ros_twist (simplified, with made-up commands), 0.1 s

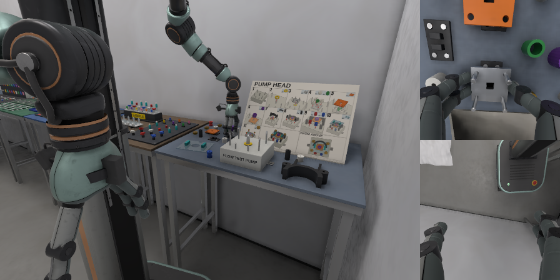R 182 -289 138, 0 0 -100, 0 100 0, 126, tips 0 -75 146, 12 74 147, -12 74 147. L 182 541 22, 0 0 -100, 23 97 0, 51, tips 0 35 145, 12 -34 146, -12 -34 147. Base. Camera 392 -471 374, -28 89 -35, 95 30 -2

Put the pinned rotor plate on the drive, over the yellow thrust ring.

right_twist: {linear: {x: 0.000, y: 0.000, z: 0.000}, angular: {x: 0.00, y: 0.00, z: 0.00}}
right_gripper: {position: 0.126}
right_thumb: {thumb_x: 0.000, thumb_y: 0.000, thumb_z: 0.000}
right_index: {index_x: 0.000, index_y: 0.000, index_z: 0.000}
right_middle: {middle_x: 0.000, middle_y: 0.000, middle_z: 0.000}
left_twist: {linear: {x: 0.000, y: -0.003, z: 0.040}, angular: {x: 0.00, y: 0.00, z: 0.00}}
left_gripper: {position: 0.037}
left_thumb: {thumb_x: 0.000, thumb_y: 0.000, thumb_z: 0.000}
left_index: {index_x: 0.000, index_y: 0.000, index_z: 0.000}
left_middle: {middle_x: 0.000, middle_y: 0.000, middle_z: 0.000}
cmd_vel: {linear: {x: 0.000, y: 0.000}, angular: {z: 0.00}}
